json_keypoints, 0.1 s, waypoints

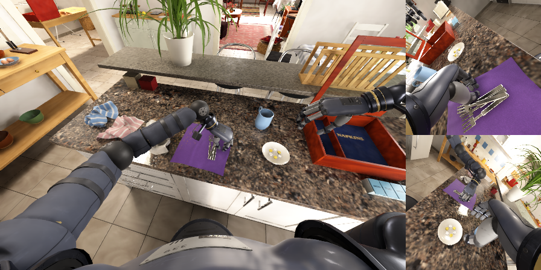R 392 -407 194, 7 19 -98, 35 91 20, 55, tips 15 11 124, 21 82 125, 4 82 125, -13 82 122, -28 84 109. L 456 -130 16, -1 -3 -100, 36 93 -3, 6, tips 15 -34 125, 21 -54 126, 4 -55 126, -12 -55 122, -28 -57 109. Base. Head -6 52. Camera 125 -7 544, 62 -6 -78, -10 -100 0
{"right": {"points": [383.7, -429.6, 311.1, 379.1, -441.5, 186.0, 405.8, -372.7, 201.1], "thumb": [14.7, 11.3, 124.0], "index": [21.2, 81.5, 125.3], "middle": [3.9, 81.8, 125.1], "ring": [-12.7, 82.1, 121.6], "little": [-27.8, 83.9, 109.3]}, "left": {"points": [457.2, -126.5, 135.5, 460.9, -117.9, 15.2, 451.7, -141.9, 15.9], "thumb": [15.0, -33.5, 124.7], "index": [20.9, -53.8, 125.9], "middle": [4.2, -54.5, 125.6], "ring": [-12.4, -55.3, 121.8], "little": [-28.1, -57.1, 109.2]}, "base": [0.0, 0.0, 0.000], "head": [-0.099, 0.902]}

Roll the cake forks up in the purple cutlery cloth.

{"right": {"points": [384.3, -429.7, 310.9, 379.5, -441.9, 185.8, 406.3, -373.1, 200.8], "thumb": [14.8, 11.4, 124.0], "index": [21.2, 81.7, 125.3], "ring": [-12.6, 82.0, 121.5], "little": [-27.8, 84.1, 109.2]}, "left": {"points": [457.4, -125.1, 133.4, 460.2, -118.8, 13.1, 453.0, -137.4, 13.7], "thumb": [15.0, -39.5, 124.7], "index": [20.9, -47.8, 124.9], "middle": [4.2, -49.5, 125.6], "ring": [-12.4, -50.3, 121.8], "little": [-27.1, -52.1, 109.2]}, "head": [-0.093, 0.902]}
